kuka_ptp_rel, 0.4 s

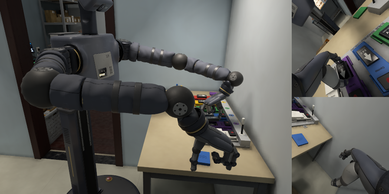R joints 90 47 -96 74 98 -48 -11, 671 -261 982, 0 -1 -100, 82 57 0, 79, tips 15 0 125, 24 93 126, 6 94 126, -10 40 66, -21 39 60. L joints 77 27 -84 43 106 -104 -145, 584 248 888, 11 -10 -99, 94 33 7, 58, tips 15 -9 124, 24 -82 125, 6 -82 125, -11 -42 56, -22 -42 51. Torso joints 706. Base. Camera 730 -745 1346, -44 83 -34, 89 46 -1

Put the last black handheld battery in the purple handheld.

R: PTP_REL {A1 -0.04, A2 -0.01, A3 0.01, A4 -0.05, A5 0.03, A6 0.03, A7 -0.06}
R: GRIP(79.6)
L: PTP_REL {A1 -0.63, A2 -0.48, A3 0.61, A4 -0.79, A5 -0.92, A6 0.09, A7 -0.60}
L: GRIP(42.9)
